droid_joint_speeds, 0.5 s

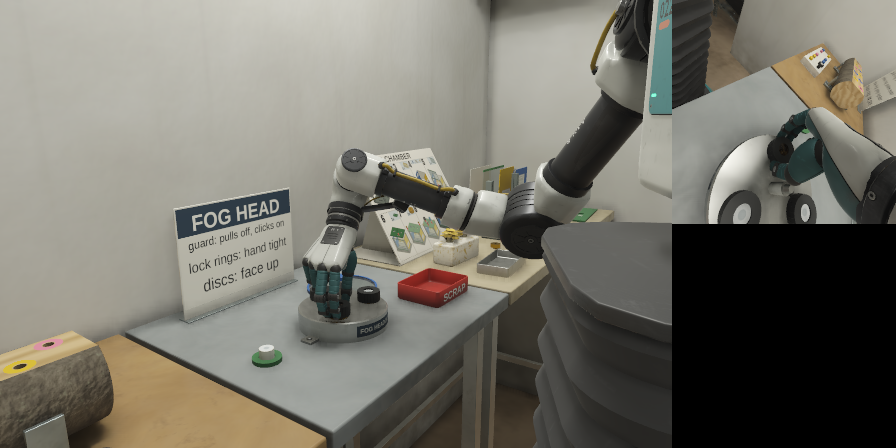R joints 18 31 93 68 -99 -68, 440 -303 915, 1 0 -100, 19 98 0, 35, tips 16 22 124, 24 71 125, 6 71 125, -10 43 56, -22 42 51. Torso joints 434. Camera 228 472 1234, 26 -94 -21, -97 -26 -3

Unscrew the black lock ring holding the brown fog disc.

[-0.37, 0.09, 0.43, -0.30, 0.60, 0.99, 0.53, 0.001, -0.042, 0.007, 0.002, 0.024, 0.003, 0.001, 0.025, 0.004, 0.000, 0.000, 0.000, 0.000, 0.000, 0.000, 0.000]
